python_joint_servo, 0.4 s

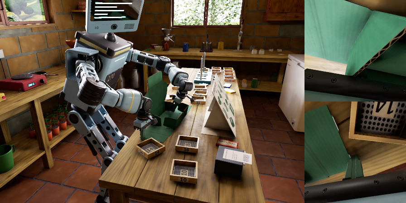R joints 107 60 -113 118 -107 68 78, 387 -294 773, -5 -1 -100, -28 -96 2, 0. L joints 100 15 -98 65 98 -91 -139, 492 109 780, -41 7 -91, -15 -99 0, 2. Torso joints 421. Base. Camera 714 -1302 1406, -24 90 -37, 97 25 -2
right.servo_j([1.861, 1.043, -1.966, 2.057, -1.861, 1.180, 1.369])
right.gripper.move(0.000)
left.servo_j([1.741, 0.259, -1.713, 1.132, 1.705, -1.593, -2.421])
left.gripper.move(0.002)
torso.move(0.421)
base.move(0.000, 0.000, 0.000)

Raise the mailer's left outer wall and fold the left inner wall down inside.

right.servo_j([1.899, 0.972, -1.929, 1.887, -1.509, 1.277, 1.111])
left.servo_j([1.733, 0.248, -1.720, 1.116, 1.703, -1.592, -2.413])
left.gripper.move(0.000)
